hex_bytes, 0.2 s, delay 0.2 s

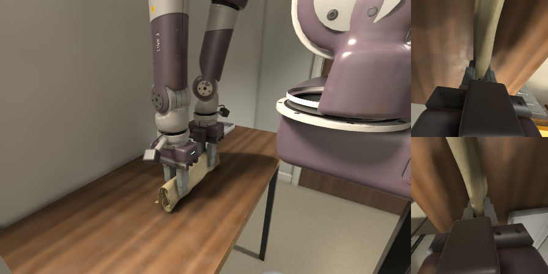R -1 310 535, 0 100 0, -86 0 51, 23. L -74 308 403, -1 100 1, 87 1 -50, 22. Base. Camera 351, -1 40 92, 100 1 0

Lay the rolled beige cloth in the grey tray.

60E8BF7C77E0807829DBC9FA7257CF8227F782ADDE800800800
